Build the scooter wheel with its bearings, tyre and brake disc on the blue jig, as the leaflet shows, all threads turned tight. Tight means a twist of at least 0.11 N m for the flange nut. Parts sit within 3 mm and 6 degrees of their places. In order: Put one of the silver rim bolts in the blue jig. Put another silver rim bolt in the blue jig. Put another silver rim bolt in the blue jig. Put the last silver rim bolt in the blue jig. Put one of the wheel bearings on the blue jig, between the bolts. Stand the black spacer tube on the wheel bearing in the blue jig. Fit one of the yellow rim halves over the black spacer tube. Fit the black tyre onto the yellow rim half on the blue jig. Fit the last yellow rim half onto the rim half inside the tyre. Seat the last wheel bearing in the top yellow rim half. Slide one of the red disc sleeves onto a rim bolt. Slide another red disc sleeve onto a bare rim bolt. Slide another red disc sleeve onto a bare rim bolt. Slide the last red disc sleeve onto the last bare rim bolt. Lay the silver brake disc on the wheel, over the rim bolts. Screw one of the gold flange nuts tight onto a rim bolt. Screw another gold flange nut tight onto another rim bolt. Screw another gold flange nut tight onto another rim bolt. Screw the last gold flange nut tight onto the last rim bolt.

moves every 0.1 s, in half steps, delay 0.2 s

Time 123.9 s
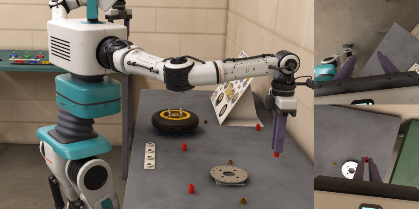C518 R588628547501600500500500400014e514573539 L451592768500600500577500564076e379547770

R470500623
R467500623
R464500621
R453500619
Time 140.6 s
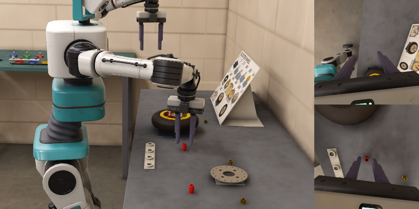C518 R525659615500600500597500474039e506574544 L490592742500600500596500527076e426547772

hold
hold
hold
hold
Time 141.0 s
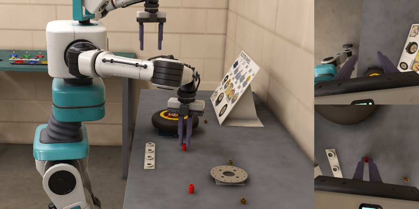C518 R525659615500600500597500474014e506574544 L490592742500600500596500527076e426547772

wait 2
R500466500
R500430500
R499410502e494456494
R498406506
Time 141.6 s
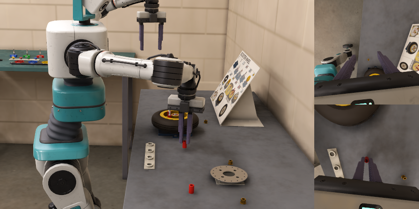C518 R525651614501600500597500474014e505571543 L490592742500600500596500527076e426547772

R500408523
R499418547
R499446577
R499474603e536474596
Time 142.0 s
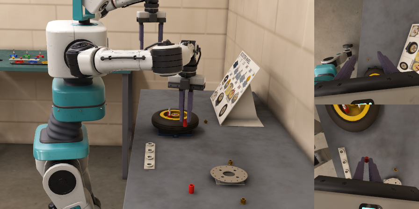C518 R525631620500600500597500474014e506561547 L490592742500600500596500527076e426547772

R499492618
R498498619
R499502618
R500502616
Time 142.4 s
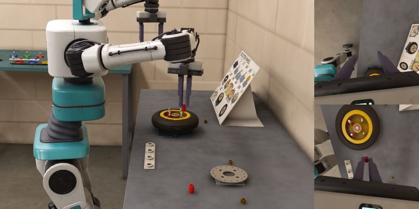C518 R525628644499600499597500474014e513558571 L490592742500600500596500527076e426547772

R500504613e498500608
R499512603e492504599
R500528568e494516562
R501542532e499524528
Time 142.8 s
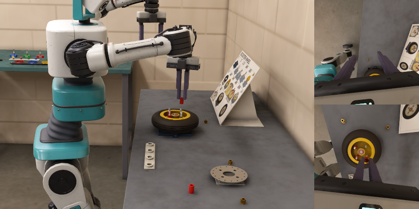C518 R524629669499600499597500474014e513559595 L490592742500600500596500527076e426547772

R504530509e501516506
hold
hold
hold
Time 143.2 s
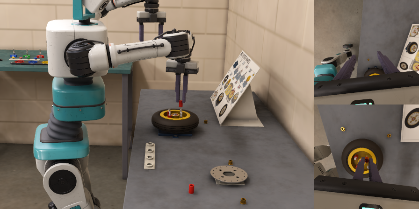C518 R524634673500600500597500474014e513562599 L490592742500600500596500527076e426547772

R503508499
R503516499
R500520500
R500522500
R500532500
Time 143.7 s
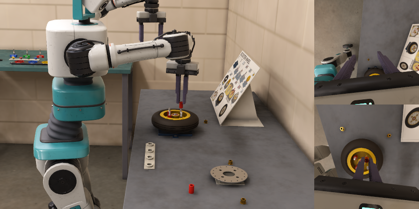C518 R525637673500600500597500474014e513564599 L490592742500600500596500527076e426547772

R500540500
R500534500
R499524502
R500512500
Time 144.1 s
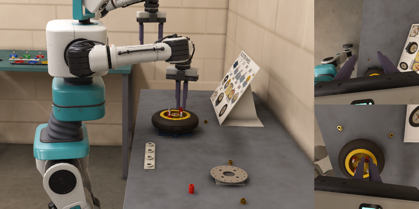C518 R524644673500600500597500474014e514568599 L490592742500600500596500527076e426547772

hold
hold
R500500500
R500500500500500500510
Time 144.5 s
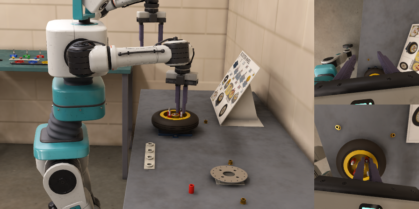C518 R524646673500600500597500474014e514569600 L490592742500600500596500527076e426547772

hold
hold
hold
hold
hold
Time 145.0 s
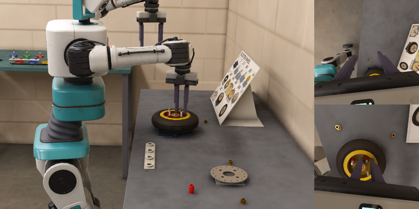C518 R524646673500600500597500474024e514569600 L490592742500600500596500527076e426547772

R501464498
R499432490500500500515e499458487
R500436455
R501460416
R503482391
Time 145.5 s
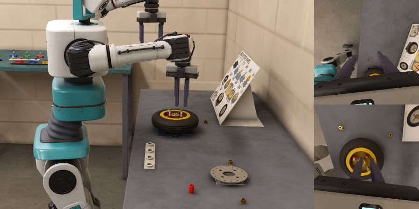C518 R524636669501600500597499474024e514562594 L490592742500600500596500527076e426547772

R500498380e497492385
R498504379
R498504379
R501504378
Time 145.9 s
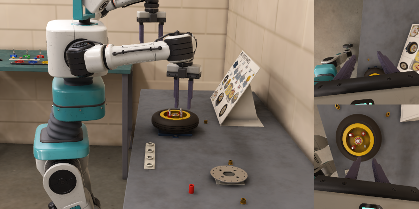C518 R525634644501600501597499474039e513560569 L490592742500600500596500527076e426547772

R502506376e459506392
R501506375e448502394
R500504377
R500504377
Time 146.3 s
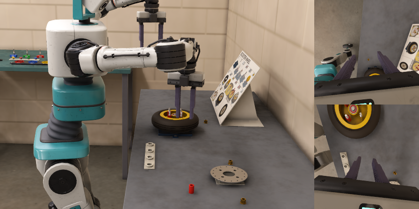C518 R525634616501600501597500474039e504562544 L490592742500600500596500527076e426547772

R501504378
R501506378
R501504378
R501504378
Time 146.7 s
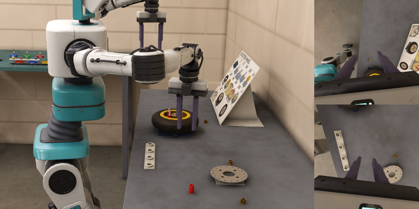C518 R525635589500600501597500474039e488566523 L490592742500600500596500527076e426547772

R501504378
R501504378
R500506380
R500510380
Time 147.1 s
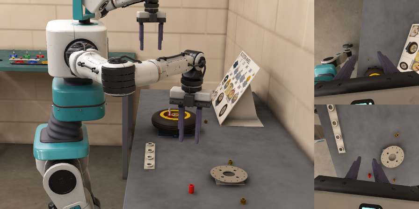C518 R525636562500600501597500474039e469571511 L490592742500600500596500527076e426547772

R501518385
R500542413
R501568446
R502574475
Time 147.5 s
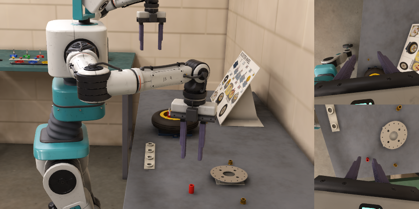C518 R525641538500600501597500474039e457573507 L490592742500600500596500527076e426547772

R500564493
R500536500
hold
hold
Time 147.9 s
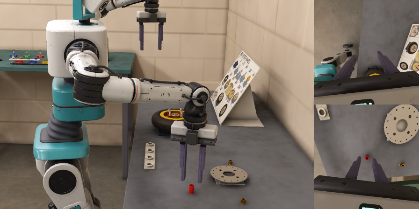C518 R525655534500600500597500474039e457574507 L490592742500600500596500527076e426547772

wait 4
R502500501
hold
hold
hold
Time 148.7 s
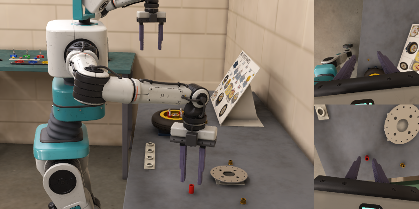C518 R526654535500600500597500474039e457574507 L490592742500600500596500527076e426547772

R500518500
R502532501500500500460
R502524501
hold
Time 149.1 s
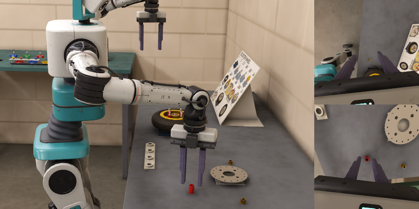C518 R526658535500600500597500474039e458574507 L490592742500600500596500527076e426547772

hold
hold
hold
hold
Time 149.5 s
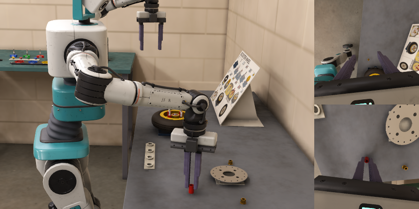C518 R526659535500600500597500474015e458574508 L490592742500600500596500527076e426547772

hold
R500466500
R500430500
R500410500
R501404506
R500406526
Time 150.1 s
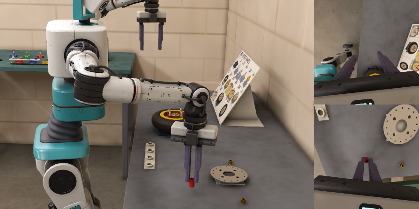C518 R526649535501600500597499474015e456574507 L490592742500600500596500527076e426547772

R500418549
R499448580
R498476608
R499492618
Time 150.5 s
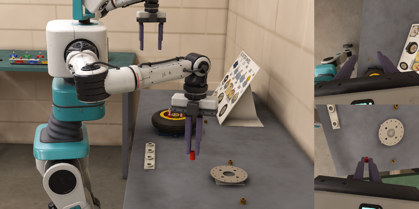C518 R526630543501600500596499474015e461572508 L490592742500600500596500527076e426547772

R498498619e570484532
R500500620e576480541
R500500620e577482546
R498500619e577488553
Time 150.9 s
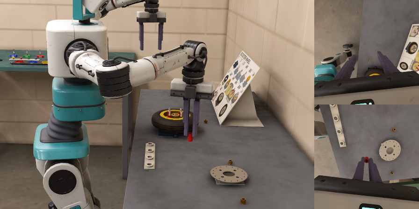C518 R526628569500600499596500474015e477569516 L490591742500600500596500527076e426547772

R498502619e578488563
R498502619e576484574
R501500619
R501498619
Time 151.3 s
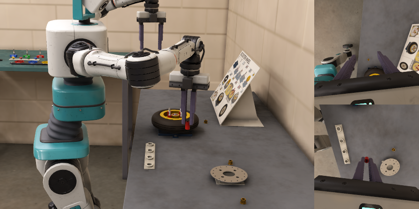C518 R525628596500600499597500474015e495565530 L490591742500600500596500527076e426547772

R498498619
R498500619
R499500618e543490605
R499500618e533488606
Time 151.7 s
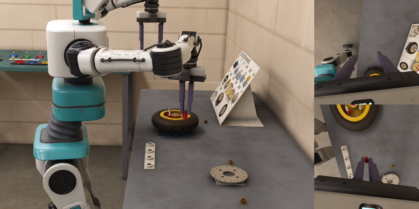C518 R525628622500600499596500474015e509564553 L490592742500600500596500527076e426547772

R501500619e524494608
R501504614e516500607
R500510602e507502594
R500528568
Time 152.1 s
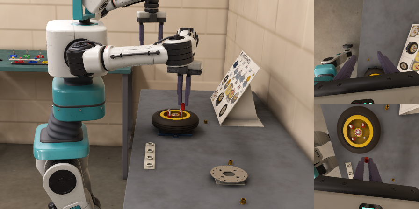C518 R524628649499600499596500474015e515562578 L490592742500600500596500527076e426547772

R503540533
R504530509
hold
R500500500
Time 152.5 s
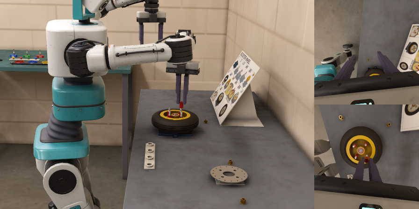C518 R524634662500600500596500474015e515565587 L490592742500600500596500527076e426547772

hold
hold
R499506497
R499514497
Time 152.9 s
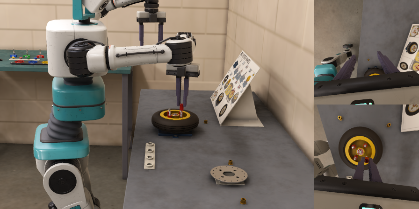C518 R524635662500600500597500474015e515565587 L490592742500600500596500527076e426547772

R500520500
R500522500
R500532500
R500540500
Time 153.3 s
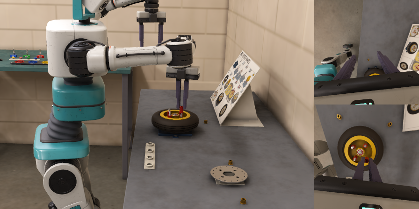C518 R524639662500600500597500474015e515568587 L490592742500600500596500527076e426547772

R500534500
R500522500
R500512500
hold
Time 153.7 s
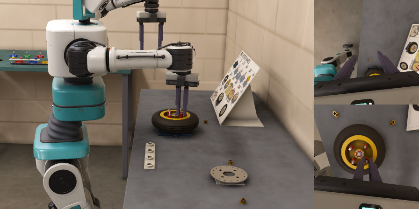C518 R524646662500600500597500474015e516571587 L490592742500600500596500527076e426547772

hold
R500500500500500500510
hold
hold
hold
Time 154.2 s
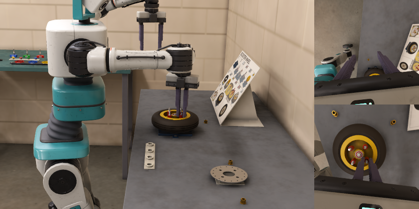C518 R524646662500600500597500474025e516572587 L490592742500600500596500527076e426547772

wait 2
R501464498
R504432490500500500540e499460487
R512438458500500500540e498462461
R526460422499500502540e496480427
